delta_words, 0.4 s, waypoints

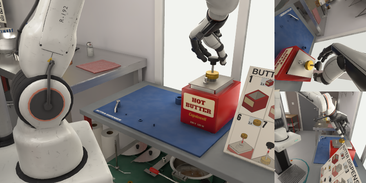R 276 288 980, 47 84 27, -51 1 86, 60, tips 21 26 177, 34 107 178, 9 108 178, -14 58 91, -31 56 82. Base. Camera 552, -1 39 92, 100 3 0

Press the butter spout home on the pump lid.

R right 15 up 48 away 2 open 1t500500500i500500500m500500500r500499503l501499503 B500500500
